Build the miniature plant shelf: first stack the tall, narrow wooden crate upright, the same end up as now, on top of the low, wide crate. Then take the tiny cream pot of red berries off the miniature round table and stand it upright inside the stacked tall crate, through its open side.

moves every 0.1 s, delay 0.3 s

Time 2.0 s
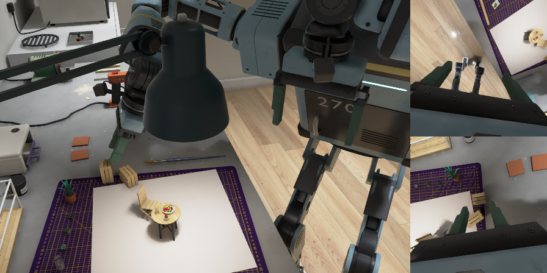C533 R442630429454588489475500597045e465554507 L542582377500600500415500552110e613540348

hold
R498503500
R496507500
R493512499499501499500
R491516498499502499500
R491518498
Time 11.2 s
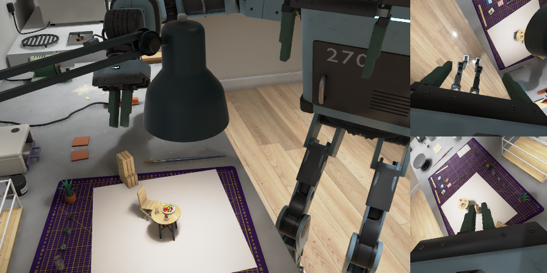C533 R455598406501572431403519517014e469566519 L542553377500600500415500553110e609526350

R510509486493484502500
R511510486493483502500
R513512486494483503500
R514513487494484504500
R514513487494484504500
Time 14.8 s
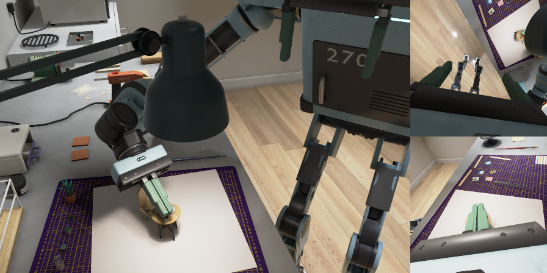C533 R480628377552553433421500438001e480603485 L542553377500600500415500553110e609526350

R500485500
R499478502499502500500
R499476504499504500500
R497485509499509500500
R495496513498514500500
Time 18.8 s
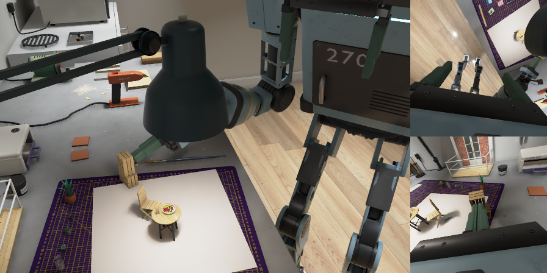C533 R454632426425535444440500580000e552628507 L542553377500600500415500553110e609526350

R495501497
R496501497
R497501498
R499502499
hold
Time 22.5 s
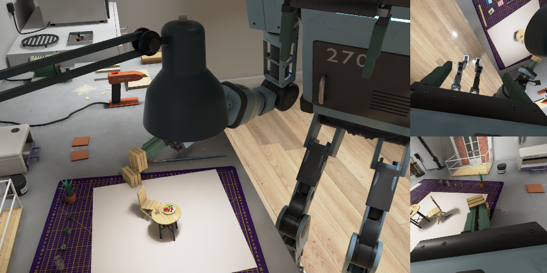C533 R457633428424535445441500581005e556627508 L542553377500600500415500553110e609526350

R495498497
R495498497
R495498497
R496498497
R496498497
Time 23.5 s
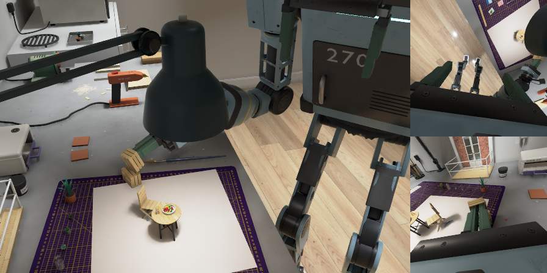C533 R453630425424535445441500581005e551629505 L542553377500600500415500553110e609526350

R499500499
R499500499
hold
hold
hold
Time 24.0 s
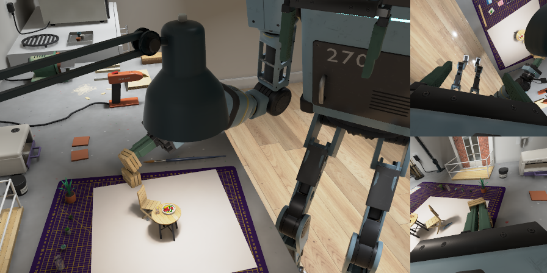C533 R452630424424535445441500581005e550629504 L542553377500600500415500553110e609526350

hold
Re493498509
Re488497515
hold
R500500500500501500500e497500502
R499500499500503500500
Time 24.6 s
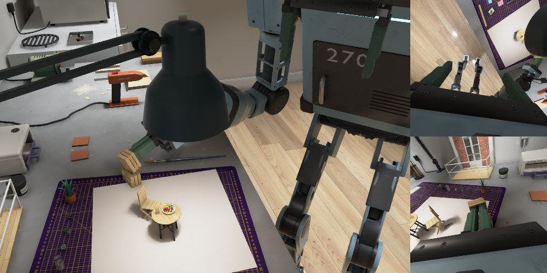C533 R451630424424535445441500581005e548629505 L542553377500600500415500553110e609526350

R498500499500506500497
R497500499500508500500
R497500500500509500507
R497500500500509500500
R497502499500507500500e508501481
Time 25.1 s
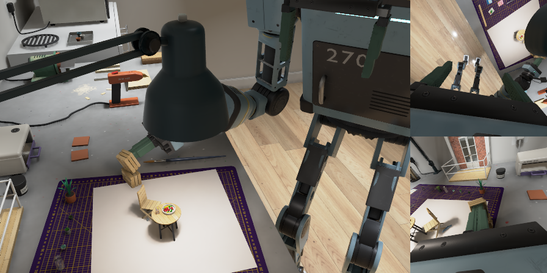C533 R451630424420535451448500585000e550630501 L542553378500600500415500553110e609526350

R498502499500505500500
R499501500
R500501501
R501501501
R503501502
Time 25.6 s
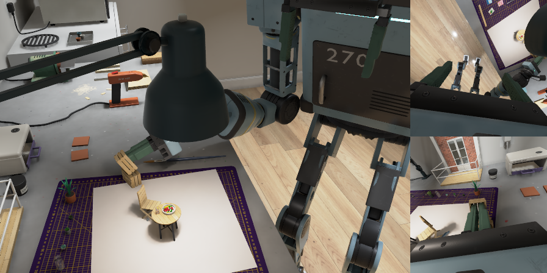C533 R449631423415535460458500591004e554631493 L542553377500600500415500553110e609526350

R504501502500499500500
R504502502500498500500
R504502503500496500500
R504502503500494500500
R504502502500492500500
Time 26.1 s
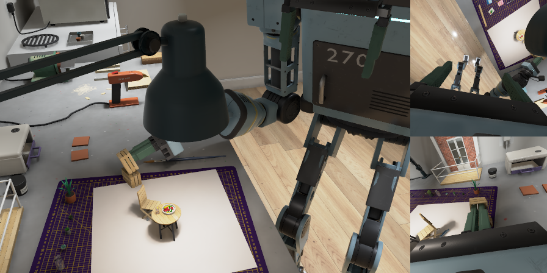C533 R451631424415535460457500590004e555630493 L542553377500600500415500553110e609526350

R504502501500491500500
R503501501500492500500
R502501501500494500500
R501501500500496500500
R500501500500497500500
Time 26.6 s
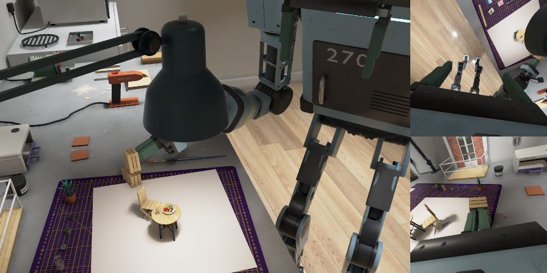C533 R453632426421534449445500584004e551629505 L542553377500600500415500553110e609526350

R500500500
hold
hold
hold
hold
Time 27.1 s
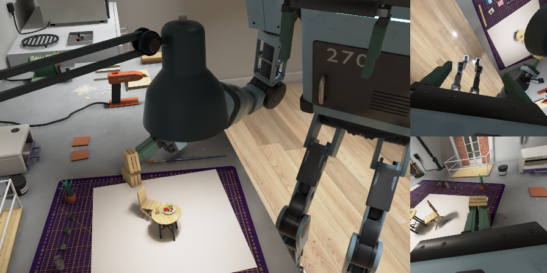C533 R453633426424535444441500580004e547627511 L542553377500600500415500553110e609526350

R500500500500500500497
hold
hold
hold
hold
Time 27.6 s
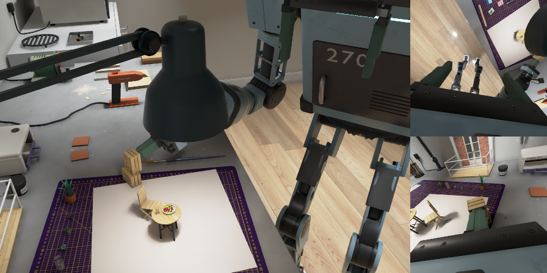C533 R453632426424535444441500580000e547627511 L542553377500600500415500553110e609526350

hold
R501501501
R502501501
R503501502
R503501502
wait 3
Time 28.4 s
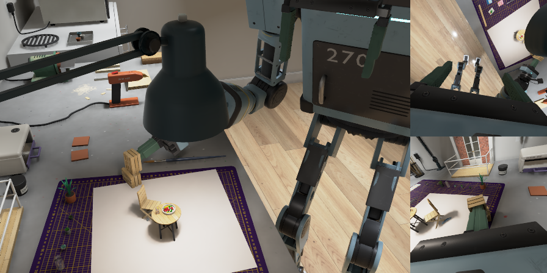C533 R454633426424535444441500580000e548627512 L542553377500600500415500553110e609526350

R504499503
R508499506
R510498507
R510497507
R509497507
R508497506
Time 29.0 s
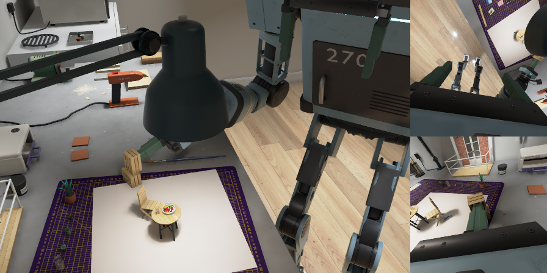C533 R457633428424535444441500580000e551626514 L542553377500600500415500553110e609526350

R506497504
R504497502500500500540
R502498501500500500540
R501499501500500500540
hold
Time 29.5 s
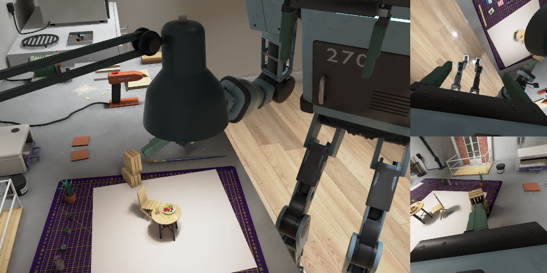C533 R461631431424535444441500580000e555625517 L542553377500600500415500553110e609526350

hold
hold
R497500498500498500500
R494501496500496500500
R492502495500494499500
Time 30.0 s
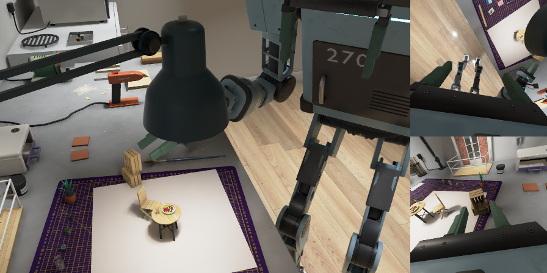C533 R461630432424535444441500580048e555624517 L542553377500600500415500553110e609526350

R490502493500493499500
R489502491
R489502490500498500500
R490502491
R493502494
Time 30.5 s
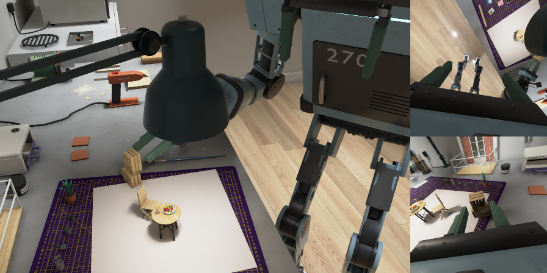C533 R457631429430535438434500575048e544623521 L542553378500600500415500553110e609526350

R496501497
hold
R500500500
R500500500500500500497
hold
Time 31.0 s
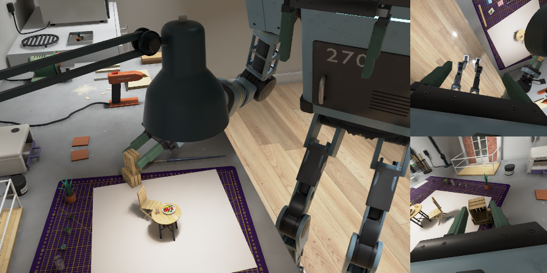C533 R453632425431535437433500574048e540624519 L542553377500600500415500553110e609526350

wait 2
R500500500500500500496
hold
R500500500500500500497
hold
R500500500500500500497
hold
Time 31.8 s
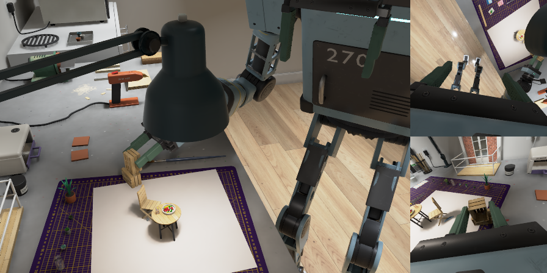C533 R453632425431535437433500574041e540624519 L542553377500600500415500553110e609526350

R500500500500500500497
hold
R500500500500500500497
hold
hold
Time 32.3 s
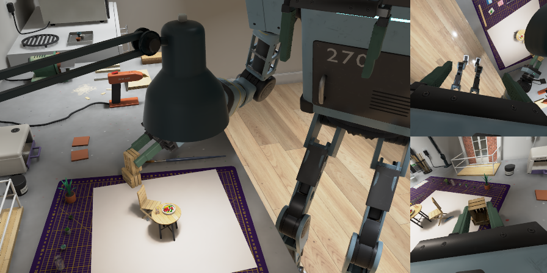C533 R453632425431535437433500574033e540624519 L542553377500600500415500553110e609526350

hold
R500499500
R500498500500501500500
R499498499500503500500
R498499498500505500500
R497500497500505500500
R497501497500505500500
R498501498
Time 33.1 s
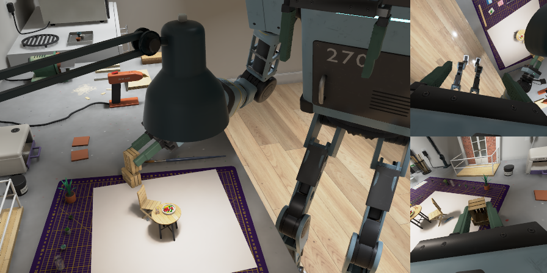C533 R453632425429535439434500576033e541625517 L542553378500600500415500553110e609526350

R499502500
R499502500
R500501500500501500500
R500501500
hold
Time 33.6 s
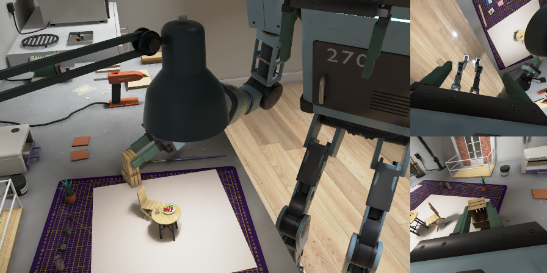C533 R452632424425535443440500580033e544627511 L542553377500600500415500553110e609526350

hold
R500500500500500500521
hold
hold
R500500500
R501500501
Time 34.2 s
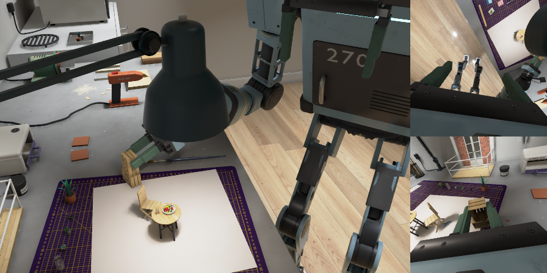C533 R452632424425535444440500580040e545628510 L542553377500600500415500553110e609526350

R505498504
R511494509
R519490514e513493518
R524487517e518491521
R523485517e519490518
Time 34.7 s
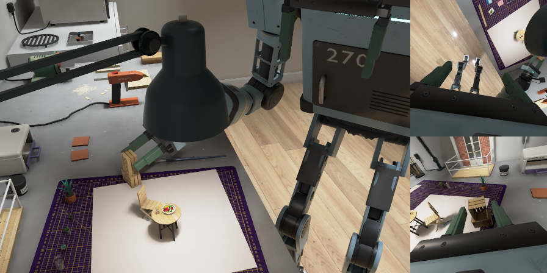C533 R453632425425535444440500580054e546627511 L542553377500600500415500553110e609526350

R519485514e516491514
R514488510e512493510
R508492506e507496506
R503496503e503498503
Re501499501
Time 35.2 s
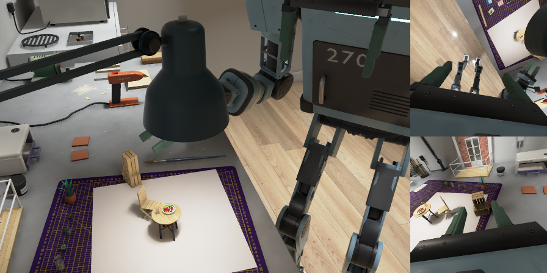C533 R464625433425535444440500580054e555623521 L542553377500600500415500553110e609526350

R500500500
hold
hold
hold
hold
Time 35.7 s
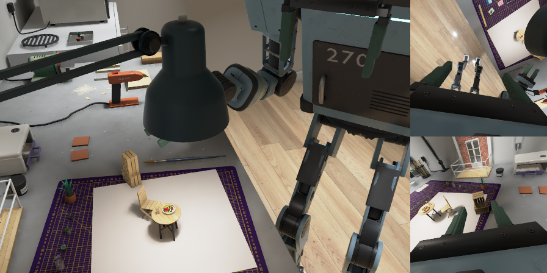C533 R466623435425535444440500580054e556622522 L542553377500600500415500553110e609526350

hold
hold
hold
hold
hold
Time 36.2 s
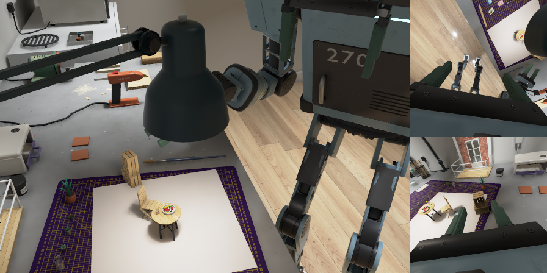C533 R466623435425535444440500580054e557622522 L542553377500600500415500553110e609526350

done
